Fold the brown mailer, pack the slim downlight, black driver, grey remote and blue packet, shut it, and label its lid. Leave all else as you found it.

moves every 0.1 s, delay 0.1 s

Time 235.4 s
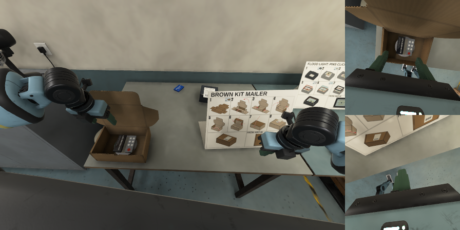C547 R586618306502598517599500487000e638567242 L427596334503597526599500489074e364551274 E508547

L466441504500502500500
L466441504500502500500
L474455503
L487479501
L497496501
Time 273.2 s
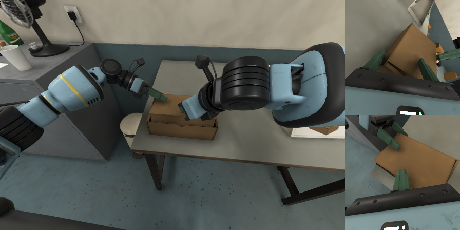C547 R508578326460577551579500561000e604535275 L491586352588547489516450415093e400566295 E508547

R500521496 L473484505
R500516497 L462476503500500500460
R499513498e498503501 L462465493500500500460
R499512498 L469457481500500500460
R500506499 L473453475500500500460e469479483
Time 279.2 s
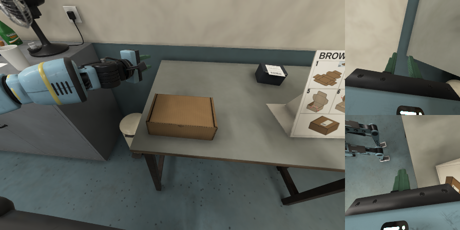C547 R603567280460591506514500599000e644541206 L474564389547518586500598480030e391546293 E508547

B507483491
B509480488
B510476486
B511473485
B512470484
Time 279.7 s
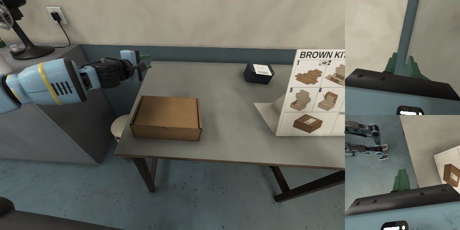C547 R603567280460591506514500599000e645541206 L474564389547518586500598480030e392545293 E508547

B513468482
B514466480
B515464479
B515462479
B515461479
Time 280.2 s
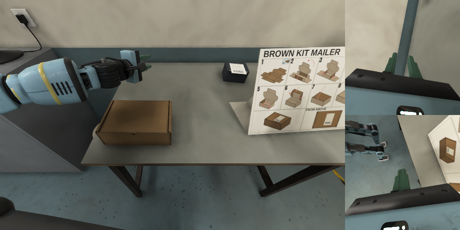C547 R603567280460591506514500599000e646541206 L474564389547518586499598480030e393546294 E508547

B516461478
B516461478
B516462478
B515463479
B515464480
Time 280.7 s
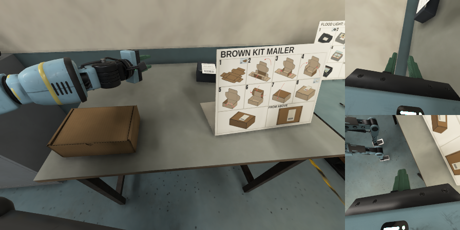C547 R603567280460591506514500599000e645541206 L474564389547518586499598480030e392545294 E508547

B514465481
B513467481
B512469483
B511472484
B510476486
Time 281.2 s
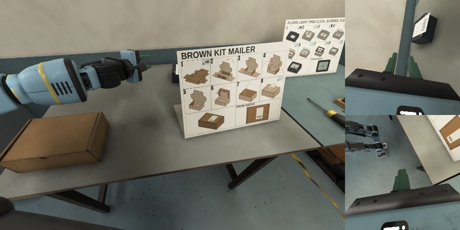C547 R603567280460591506514500599000e645541206 L474564389547518586499598480030e391546293 E508547

B509479488
B508483491
B506486492
B504490494
B502494497
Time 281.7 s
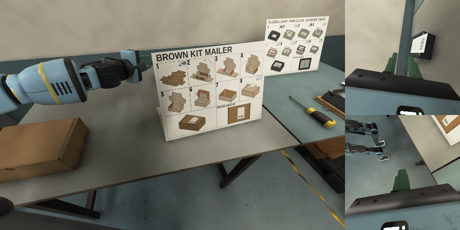C547 R603567280460591506514500599000e644541206 L474564389547518586499598480030e390545292 E508547

hold
hold
hold
hold
hold
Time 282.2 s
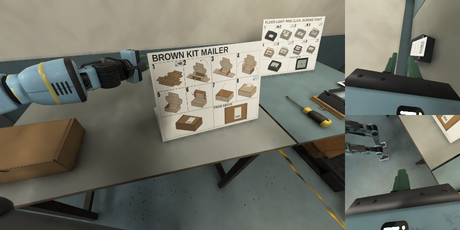C547 R603567280460591506514500599000e643541206 L474564389547518586499598480030e390546292 E508547

hold
Le500490500
Le501482500
Le502480500
Le504481501
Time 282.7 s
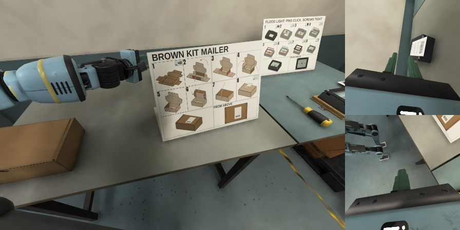C547 R603567280460591506514500599000e643541206 L474564389547518586499598480030e390540293 E508547

Le504482501
Re500501500 Le505480501
L499500500e506482501
Le504487500
hold
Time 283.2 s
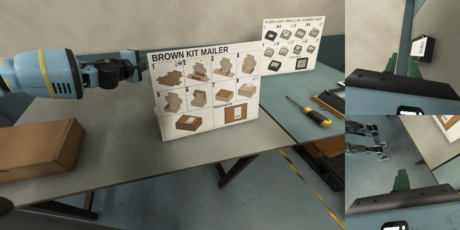C547 R603567280460591506514500599000e643541206 L474564389547518586500598480030e393531293 E508547

hold
hold
hold
L508517500
L515533501500499500500
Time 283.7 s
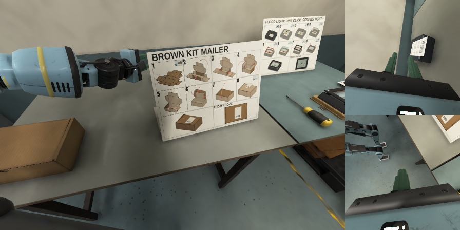C547 R603566280460591506514500599000e643541207 L474563389547518586500598480030e394532294 E508547

L519540503
L520536505500499500500e522524513
L523533511500499500500
L523527515500498500500
L515518511
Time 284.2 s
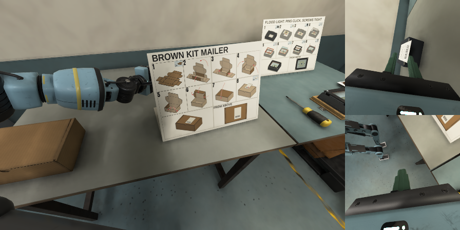C547 R603567280460591506514500599000e643541207 L485583393545518587500598479030e406546301 E508547

hold
hold
hold
hold
hold
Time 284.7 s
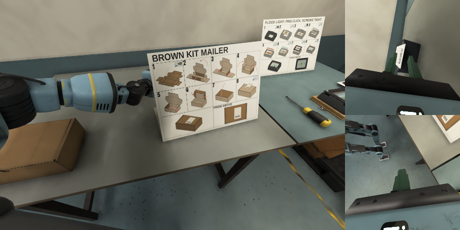C547 R603567280460591506514500599000e643541206 L488586395544519588500598479030e408547301 E508547

L502501506
L504502512500499500500
L503503512
L501503510
L500502509
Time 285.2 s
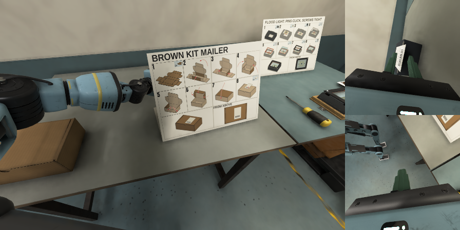C547 R603567280460591506514500599000e643541206 L489587400544519588500598479030e412549302 E508547

L500502508
L499502505
L500501502
hold
L500499500500500500470
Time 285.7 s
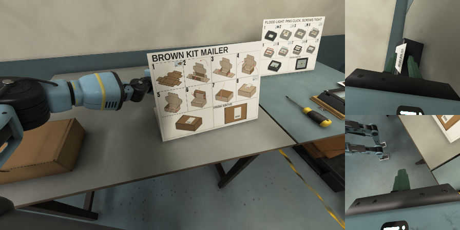C547 R603567280460591506514500599000e643541206 L489588402544519588500598479030e414551303 E508547

hold
hold
hold
hold
hold
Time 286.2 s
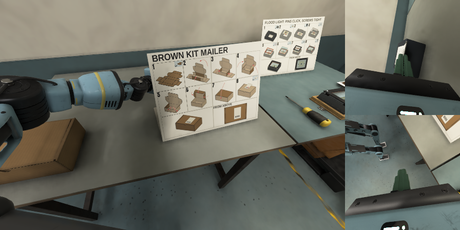C547 R603567280460591506514500599000e643541207 L489586402544517588501598480000e413550303 E508547

L500505499
L500499498
L500491497
L500481493e496478500
L500475489
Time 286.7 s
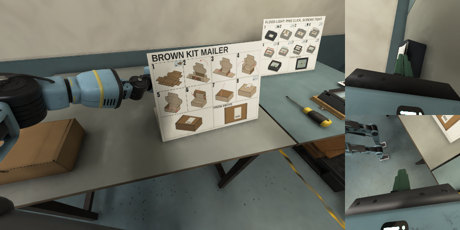C547 R603567280460591506514500599000e643541206 L489582401544518588500598479000e412546302 E508547

L500473490
L498475490
L485478486
L471481482
L464482480
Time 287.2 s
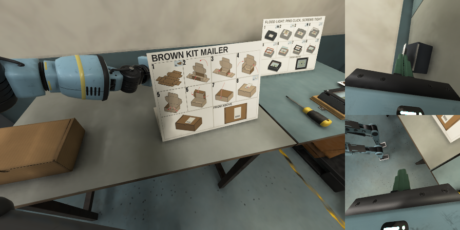C547 R603567280460591506514500599000e643541206 L482570393543519588500598479000e402535298 E508547

L466484480e465486480
L479490488e479491487
L493496496e493496495
hold
hold
